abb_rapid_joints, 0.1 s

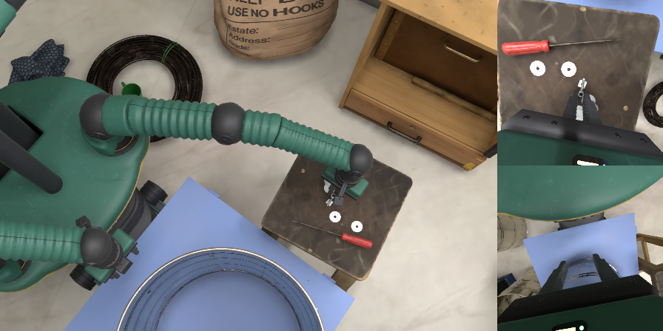R joints -73 -5 -38 130 -4 54 37, 301 -38 752, 0 0 -100, 0 100 0, 59. L joints 30 72 12 36 -8 74 -113, 610 452 599, 0 -6 -100, -100 -1 0, 13. Torso joints 355. Base. Camera 624 24 2012, -17 24 -96, 80 60 0
T_ROB_R: MoveAbsJ [-73.2,-5.0,-38.3,129.8,-3.8,54.0,37.3], vmax, fine, tool0;
T_ROB_R: g_MoveTo 59.0;
T_ROB_L: MoveAbsJ [29.8,71.5,11.7,36.4,-8.3,74.0,-113.0], vmax, fine, tool0;
T_ROB_L: g_MoveTo 13.2;
Set_torso [355.4];
Set_base [0.0,0.0,0.0];

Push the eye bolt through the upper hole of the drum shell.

T_ROB_R: MoveAbsJ [-73.2,-5.1,-38.3,129.9,-3.8,54.0,37.4], vmax, fine, tool0;
T_ROB_L: MoveAbsJ [29.8,70.1,11.8,36.3,-8.3,75.5,-113.0], vmax, fine, tool0;
T_ROB_L: g_MoveTo 0.5;
Set_base [-0.2,0.0,0.0];
